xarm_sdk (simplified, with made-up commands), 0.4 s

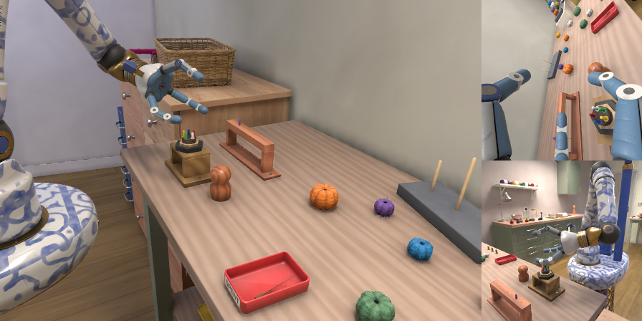R 451 -13 176, 41 -87 -27, -14 23 -96, 93, tips 0 -59 147, 45 26 146, -46 26 147. Base. Camera 135 -683 391, 50 75 -43, 84 -54 3
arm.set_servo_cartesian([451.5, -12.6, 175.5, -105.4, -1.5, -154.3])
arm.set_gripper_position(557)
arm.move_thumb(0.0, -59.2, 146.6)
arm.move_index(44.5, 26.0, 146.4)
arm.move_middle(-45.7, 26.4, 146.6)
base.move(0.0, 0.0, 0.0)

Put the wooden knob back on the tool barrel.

arm.set_servo_cartesian([452.5, -34.6, 174.8, -120.6, 1.2, -155.6])
arm.set_gripper_position(393)
arm.move_thumb(0.0, -46.2, 146.7)
arm.move_index(34.3, 19.5, 146.5)
arm.move_middle(-31.1, 18.1, 146.7)
base.move(-0.2, 0.1, 0.0)
